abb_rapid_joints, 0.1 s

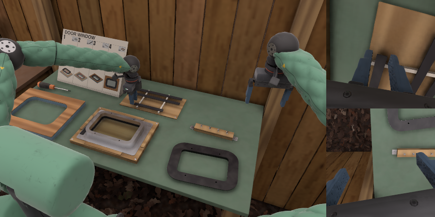R joints 158 74 -132 107 -68 108 -150, 594 -554 302, 0 0 -100, 0 100 0, 110. L joints 118 16 -127 86 -58 67 131, 855 1 40, 0 0 -100, 98 -22 0, 27. Torso joints 489. Base. Camera -175 -299 870, 76 11 -64, 14 -99 1
T_ROB_R: MoveAbsJ [157.7,74.3,-132.3,107.3,-68.2,107.8,-149.9], vmax, fine, tool0;
T_ROB_R: g_MoveTo 110.0;
T_ROB_L: MoveAbsJ [118.5,16.2,-126.9,85.7,-58.0,66.8,131.2], vmax, fine, tool0;
T_ROB_L: g_MoveTo 27.0;
Set_torso [489.3];
Set_base [0.0,0.0,0.0];

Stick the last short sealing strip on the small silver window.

T_ROB_L: MoveAbsJ [118.3,16.1,-126.9,85.5,-58.1,66.7,131.1], vmax, fine, tool0;
